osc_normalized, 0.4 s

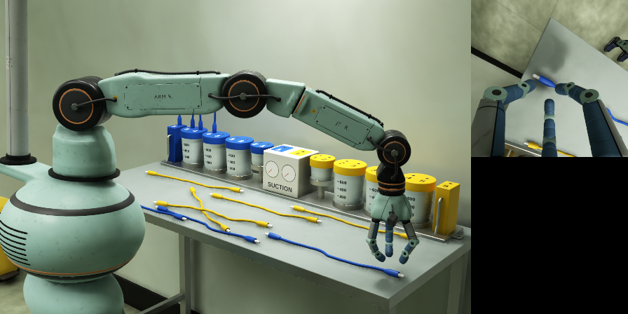R 387 -592 52, 0 -4 -100, -2 100 -4, 32, tips 0 -33 146, 16 10 147, -17 10 146. Base. Camera -897 -1264 676, 72 64 -27, 67 -74 0

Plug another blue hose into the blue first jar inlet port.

[0.014, -0.021, -0.197, 0.004, 0.003, 0.031, 0.55, 0.000, 0.000, 0.000, 0.000, 0.000, 0.000, 0.000, 0.000, 0.000, 0.000, 0.000, 0.000]
